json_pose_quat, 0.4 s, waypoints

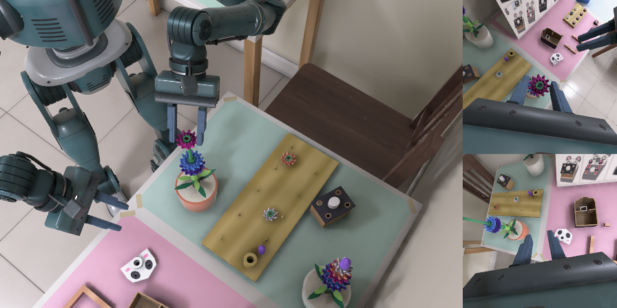R 549 -142 225, 34 51 -79, 63 -75 -21, 30. L 507 44 281, 42 -38 -83, -68 -74 0, 42. Camera 942 -131 1041, -41 26 -88, 56 83 -2
{"right": {"position": [0.549, -0.142, 0.225], "rotation": [0.198, -0.901, -0.292, -0.254], "gripper": 0.030}, "left": {"position": [0.507, 0.044, 0.281], "rotation": [0.107, 0.891, -0.346, 0.275], "gripper": 0.042}}

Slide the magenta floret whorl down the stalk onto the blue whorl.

{"left": {"position": [0.507, 0.045, 0.235], "gripper": 0.040}}
